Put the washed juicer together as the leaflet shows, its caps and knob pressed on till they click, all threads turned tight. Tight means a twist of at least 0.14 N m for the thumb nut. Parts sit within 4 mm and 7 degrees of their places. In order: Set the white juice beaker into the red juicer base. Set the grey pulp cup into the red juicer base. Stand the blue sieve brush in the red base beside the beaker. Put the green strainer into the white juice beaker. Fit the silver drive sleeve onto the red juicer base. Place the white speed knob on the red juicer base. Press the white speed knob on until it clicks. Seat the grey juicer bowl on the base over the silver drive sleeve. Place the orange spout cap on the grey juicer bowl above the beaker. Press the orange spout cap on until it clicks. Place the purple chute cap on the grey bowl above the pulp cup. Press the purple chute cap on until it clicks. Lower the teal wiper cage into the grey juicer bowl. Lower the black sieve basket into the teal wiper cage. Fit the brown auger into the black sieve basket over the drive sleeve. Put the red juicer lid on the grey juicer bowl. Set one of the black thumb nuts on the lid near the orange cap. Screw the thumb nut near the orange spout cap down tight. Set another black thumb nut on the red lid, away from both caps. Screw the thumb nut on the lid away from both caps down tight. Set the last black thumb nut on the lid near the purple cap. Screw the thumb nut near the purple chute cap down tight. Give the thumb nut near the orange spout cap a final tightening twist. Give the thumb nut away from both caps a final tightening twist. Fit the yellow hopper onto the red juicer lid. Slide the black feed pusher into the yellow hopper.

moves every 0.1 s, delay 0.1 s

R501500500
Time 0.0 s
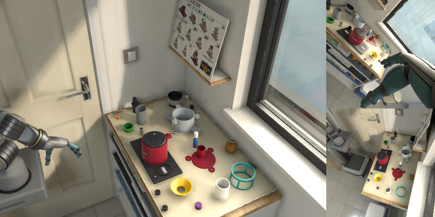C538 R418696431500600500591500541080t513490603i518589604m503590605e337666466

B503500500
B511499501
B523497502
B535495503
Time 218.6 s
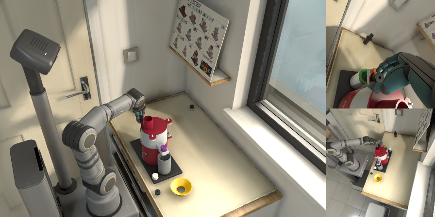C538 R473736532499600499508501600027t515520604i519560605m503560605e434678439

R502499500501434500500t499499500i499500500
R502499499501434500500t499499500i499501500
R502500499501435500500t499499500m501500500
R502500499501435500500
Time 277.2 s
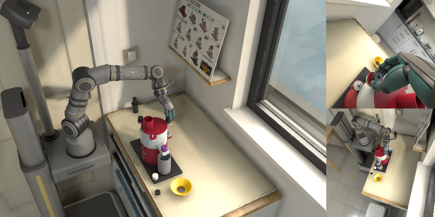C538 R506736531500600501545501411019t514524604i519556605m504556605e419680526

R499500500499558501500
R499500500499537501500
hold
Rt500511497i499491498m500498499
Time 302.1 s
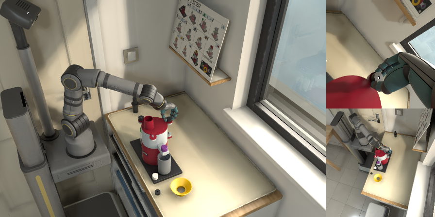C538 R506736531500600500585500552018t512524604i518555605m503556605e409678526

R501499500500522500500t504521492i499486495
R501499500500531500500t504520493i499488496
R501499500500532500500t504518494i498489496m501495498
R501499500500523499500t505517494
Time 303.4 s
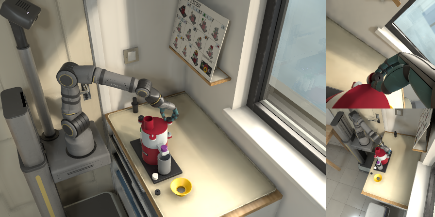C538 R507736531501600500599499513018t511525604i518554605m503556605e404677530

R501499499500512501500
R501499499500522501500
R501499499500520500500
hold
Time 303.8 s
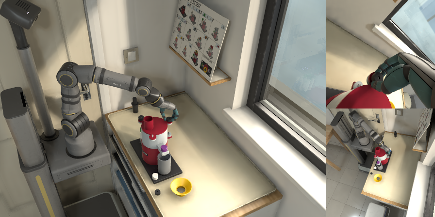C538 R507736531500600500600500506018t511524604i518554605m503555605e403677531

hold
R501499499500501500500t508525490m500492497
hold
hold
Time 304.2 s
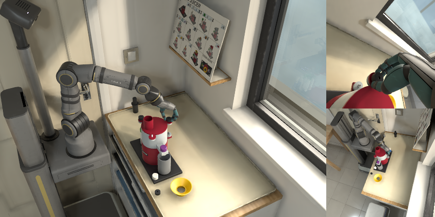C538 R507736531500600500600500493018t511524604i518554605m503555605e403677531

R500499499500512501500
R500499499500521501500
R501499499500520500500
hold
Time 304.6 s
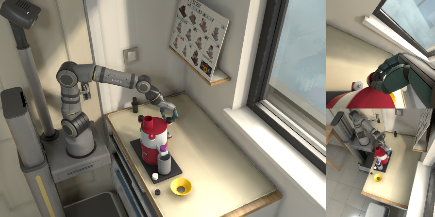C538 R507736531500600500598500482017t511524604i518554605m503555605e403677532

hold
hold
R501499499500501500500t509526490
hold
hold
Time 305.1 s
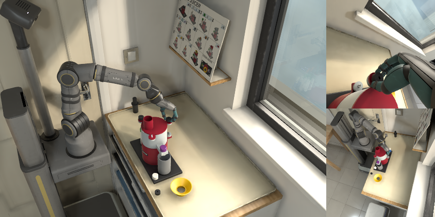C538 R507736531500600500596500473017t511524604i518554605m503555605e403677532

R500500499500512500500
R500500499500521500500
R501499498500520500500
R501499498
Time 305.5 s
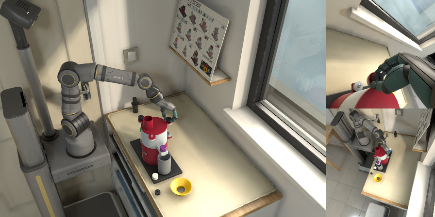C538 R507736531500600500592500462017t511524604i518554605m503555605e404677532

R500499498500504500500t510526489
hold
hold
R500500498500512501500
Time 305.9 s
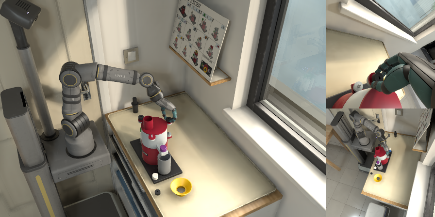C538 R507736531500600500589500454017t511524604i518554605m503555605e405677531

R500499498500521500500
R501499498500520500500
hold
R500499498500505500500t512526489
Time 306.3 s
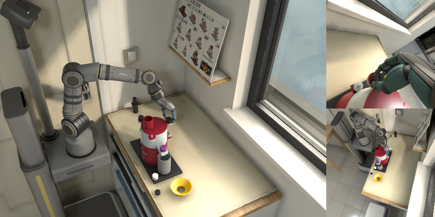C538 R507736531500600500581500441017t511524604i518554605m503555605e408678530

R500499498500502500500
hold
R500500498500503500500
R500500498500512500500
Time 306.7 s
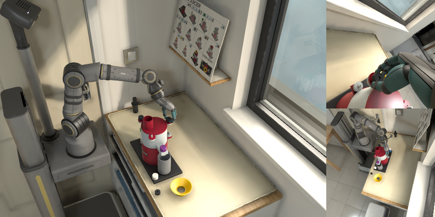C538 R507736531500600500577499437017t510524604i518554605m503556605e409678530

R500500497500522500500
R500499497500520500500
hold
Rt501520492i499487495m501489495
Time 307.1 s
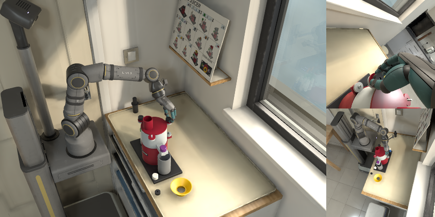C538 R507736531501600500565499424010t520529603i518550604m503555604e413678529

R497501499t493510496m501494498
Rm501495499
Rt495506498i500491497
R497499500501500501500t494498501i500497499m500499500
R497496500t491483506i501509502m499508502
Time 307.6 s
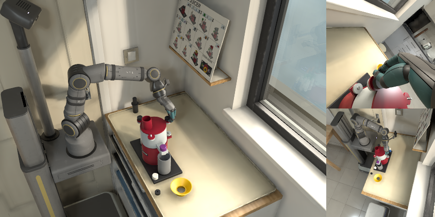C538 R508735530501600499562499422000t523544598i516546603m504550603e413679528

R497493500t490473506i501517502m499513502
R497491500t490472506i501517502m500513502
R497492500t488471504
R497494501t487473502m500503500
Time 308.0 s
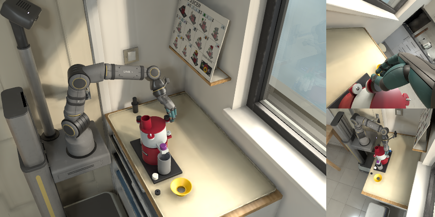C538 R508733530501600500562499421015t521532602i517559605m503561605e413679528

R497496502t486473501
R496497502t484473500
Rt484474499
R495500502t483476498
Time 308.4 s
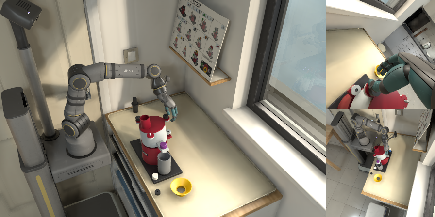C538 R508731530501600500561499421028t519523603i517563605m503563605e413679528

Rt499501500
Rt506512502
Rt509515502
Rt506511501
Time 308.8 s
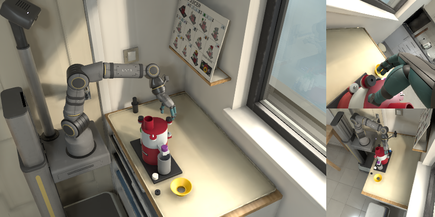C538 R507731530501600500562500421047t506504604i517563605m503563605e412679529

hold
hold
hold
hold
R499491493500491500500t500499500i500502500m500502500
